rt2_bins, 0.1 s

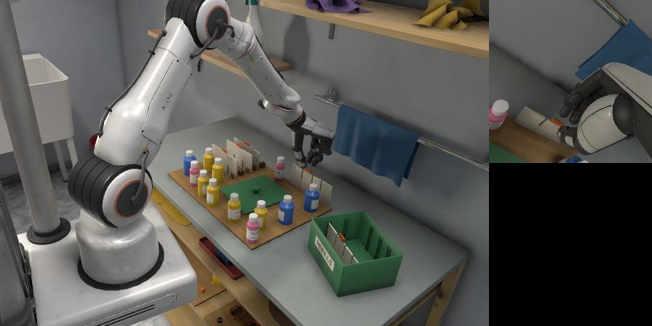R 727 250 138, 8 0 -100, 99 9 7, 13, tips 21 49 176, 34 84 178, 9 84 177, -14 57 94, -30 55 84. Base. Camera -40 -658 787, 44 75 -50, 88 -48 4

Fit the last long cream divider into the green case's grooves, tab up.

0 129 129 128 128 128 132 231 128 128 128 128 128 128 128 128 128 128 128 128 128 128 128 128 128 128
